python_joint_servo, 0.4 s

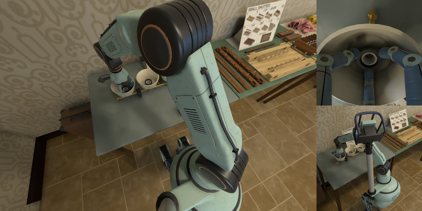R joints -25 28 86 -5 57 52, 481 227 106, -1 0 -100, 91 -42 -1, 40, tips 0 -28 146, 25 13 146, -25 14 146. Torso joints 196. Base. Head -22 62. Camera 36 186 625, 44 -18 -88, -38 -93 0
arm.servo_j([-0.431, 0.487, 1.496, -0.081, 1.001, 0.907])
arm.gripper.move(0.040)
arm.move_thumb(0.000, -0.028, 0.146)
arm.move_index(0.025, 0.013, 0.146)
arm.move_middle(-0.025, 0.014, 0.146)
torso.move(0.196)
base.move(0.000, 0.000, 0.000)
head.move(-0.385, 1.080)

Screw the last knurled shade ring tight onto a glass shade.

arm.servo_j([-0.430, 0.493, 1.488, -0.082, 1.006, 1.843])
arm.gripper.move(0.026)
arm.move_thumb(0.000, -0.010, 0.138)
arm.move_index(0.000, 0.002, 0.134)
arm.move_middle(-0.002, 0.001, 0.134)
